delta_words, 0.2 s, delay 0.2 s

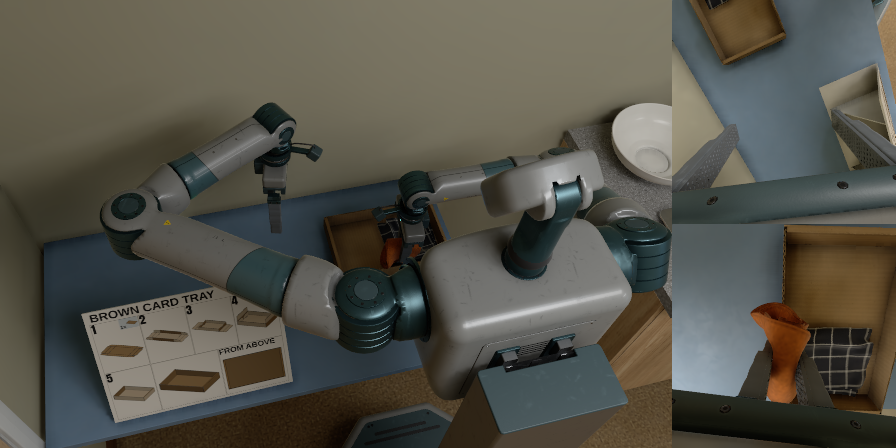R 225 1442 926, 0 100 -1, -12 1 99, 26. L -87 1231 915, 0 100 0, -1 0 -100, 128. Base. Camera 1550, 3 82 57, 100 -4 0

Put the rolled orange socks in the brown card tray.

R left 16 away 9 ccw 1 close 2 L right 0 B500500500
